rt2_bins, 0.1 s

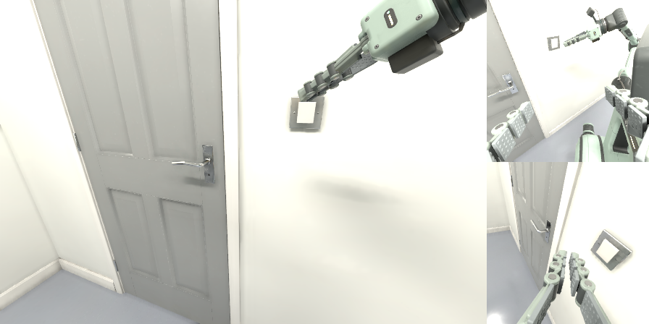R 386 -311 1233, 90 3 -44, 6 -100 6, 7. L 324 86 1273, 14 -91 -39, -95 -23 20, 116. Camera 151 -43 1199, 84 -44 -30, -46 -89 0

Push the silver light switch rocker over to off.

0 134 122 125 129 130 114 255 128 128 128 128 128 128 0
